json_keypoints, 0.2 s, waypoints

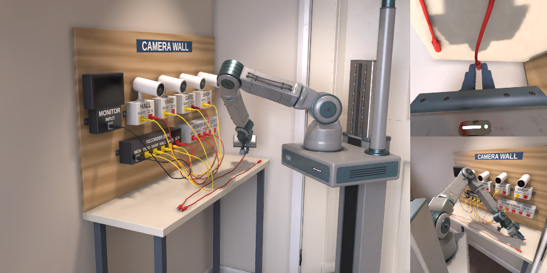R 151 -508 56, -34 -66 -67, 89 -46 1, 11. Base. Camera 1076 1418 542, -34 -92 -19, -94 35 0
{"arm": {"points": [192.0, -428.5, 135.5, 137.7, -501.1, 55.5, 165.0, -515.2, 55.7]}, "base": [0.0, 0.0, 0.000]}

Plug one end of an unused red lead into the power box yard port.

{"arm": {"points": [185.2, -428.5, 154.4, 148.0, -510.4, 74.4, 167.0, -516.7, 74.5]}, "base": [-0.1, 0.0, 0.000]}
